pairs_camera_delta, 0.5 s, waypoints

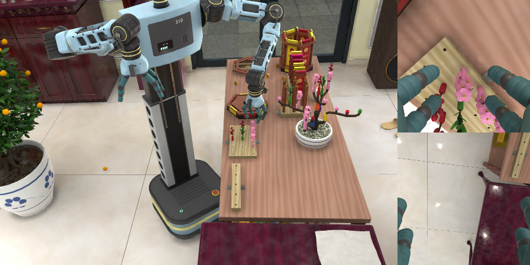R -188 -129 1159, 9 76 64, 99 -10 -3, 112, tips 19 -66 131, 19 66 131, -19 66 131, -19 -66 131. L 274 -76 1746, 10 76 64, 70 41 -59, 48, tips 18 32 131, 19 -32 131, -19 -33 131, -19 32 131. Base. Camera 1197, -9 -76 -64

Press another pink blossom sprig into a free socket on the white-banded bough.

R: position x=+0 y=+0 z=+0 ring ring_x=+0 ring_y=+0 ring_z=+0 | L: position x=+7 y=+49 z=+42 rotation rx=-0.1 ry=-0.1 rz=-0.2 grip=-17 thumb thumb_x=+0 thumb_y=-8 thumb_z=+0 index index_x=+0 index_y=+9 index_z=+0 middle middle_x=+0 middle_y=+9 middle_z=+0 ring ring_x=+0 ring_y=-10 ring_z=+0 | base forward=+0 left=+0 turn_left=+0.0
